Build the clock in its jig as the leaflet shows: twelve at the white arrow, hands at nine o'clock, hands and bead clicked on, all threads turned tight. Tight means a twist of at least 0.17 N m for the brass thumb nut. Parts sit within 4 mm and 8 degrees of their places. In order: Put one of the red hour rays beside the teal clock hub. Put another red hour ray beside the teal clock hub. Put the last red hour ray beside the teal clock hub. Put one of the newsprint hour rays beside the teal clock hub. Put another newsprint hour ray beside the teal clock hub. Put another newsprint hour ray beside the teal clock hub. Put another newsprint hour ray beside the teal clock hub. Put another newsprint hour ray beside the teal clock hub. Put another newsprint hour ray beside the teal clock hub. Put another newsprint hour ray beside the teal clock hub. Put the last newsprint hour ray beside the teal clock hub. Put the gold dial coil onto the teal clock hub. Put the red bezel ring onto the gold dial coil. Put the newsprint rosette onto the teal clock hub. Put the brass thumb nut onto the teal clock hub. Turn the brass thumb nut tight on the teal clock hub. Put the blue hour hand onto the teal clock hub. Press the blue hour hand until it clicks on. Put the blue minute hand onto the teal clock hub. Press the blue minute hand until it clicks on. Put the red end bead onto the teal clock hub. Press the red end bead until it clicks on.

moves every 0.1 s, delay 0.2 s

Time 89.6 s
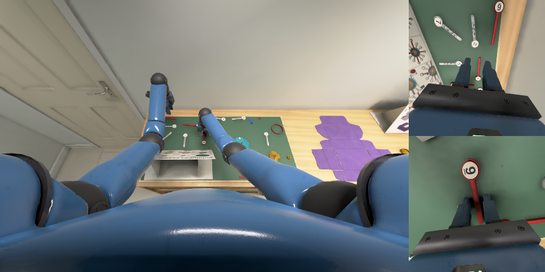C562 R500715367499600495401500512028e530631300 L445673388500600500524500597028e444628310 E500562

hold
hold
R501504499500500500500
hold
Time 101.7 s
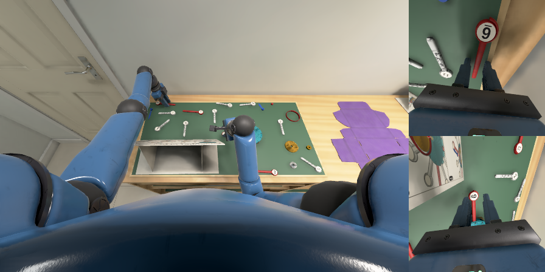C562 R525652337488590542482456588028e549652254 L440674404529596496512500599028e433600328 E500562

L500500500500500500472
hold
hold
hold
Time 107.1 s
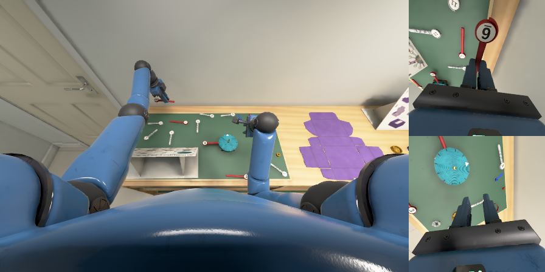C562 R553652341500590543509457590028e549652255 L440667404529596496513500599010e430603327 E500562

B499444500
L500499499 B499447499
B499453499
B500460500
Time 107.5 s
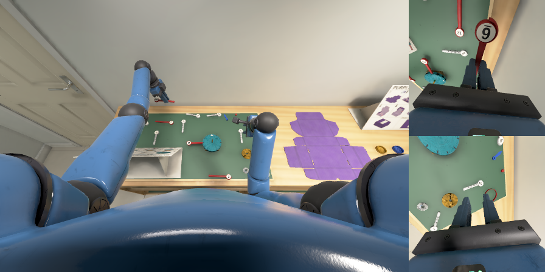C562 R553653341500590543509457590028e549652255 L440667404529596496512500599010e430603327 E500562

B500468500
B500477500
B500487500
hold
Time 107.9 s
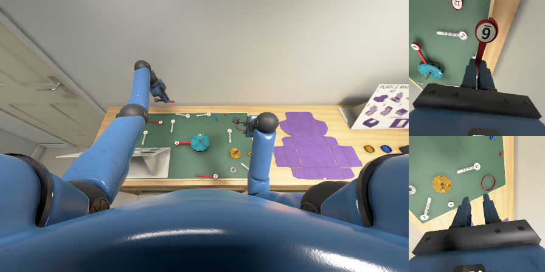C562 R553653341500590543509457590028e550652255 L440666404529596496512500599010e431604327 E500562

hold
L504502495498496503500 B500500500
L515504491496490507500
L529506484494483512500
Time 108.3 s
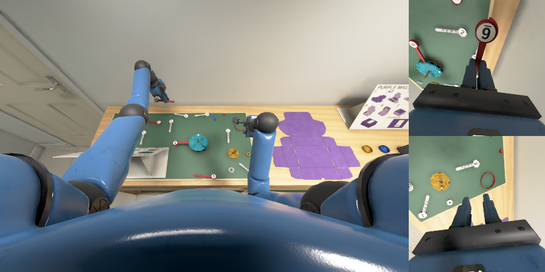C562 R553652341500590543509457590028e552652255 L441667403529596496512500599010e434604327 E500562

L537506477493478516500
L542506470494474519500
L543505466497471520500
L542505463500470518500
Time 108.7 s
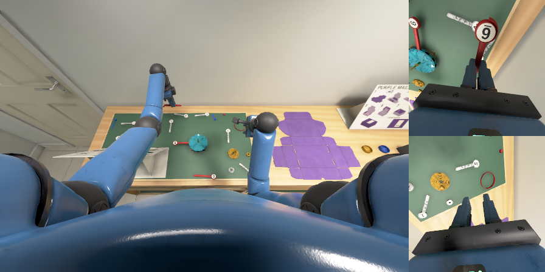C562 R553653341500590543509457590028e551652255 L453670395510599494483508598010e443615320 E500562

L541505461503470515500
L538507457508469509500
L533508453511468503500
L526508449513468496500
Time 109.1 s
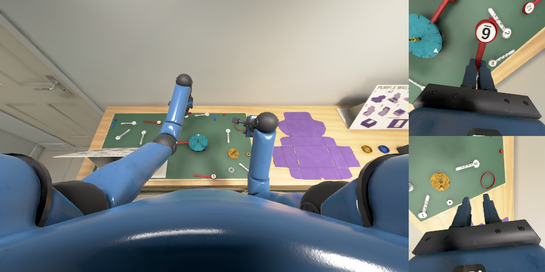C562 R553653341501590543509457590028e552652255 L472672378488599496440496580010e458628307 E500562

L521506447515468491500
L519505447515469489500
L517504449513471489500
L514503456511476490500
